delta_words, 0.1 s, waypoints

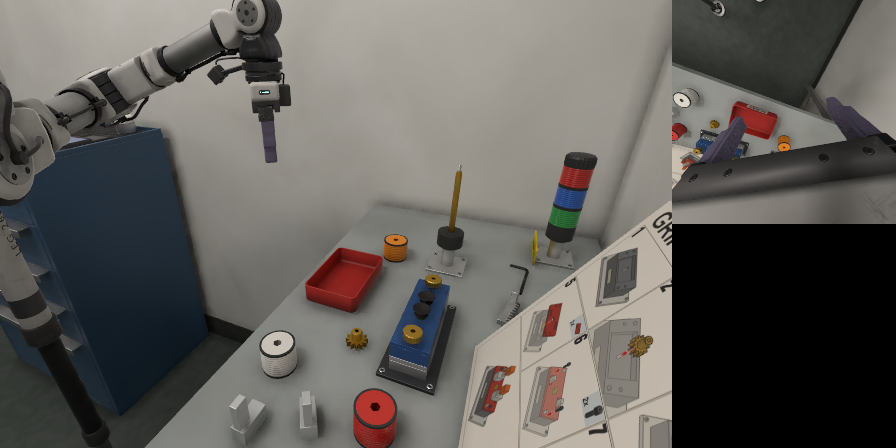R -130 168 686, 0 100 0, -17 0 99, 110. Base. Camera 409, -1 44 90, 100 2 0

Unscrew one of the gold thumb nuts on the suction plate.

R right 13 down 5 near 10 close 40 B500500500
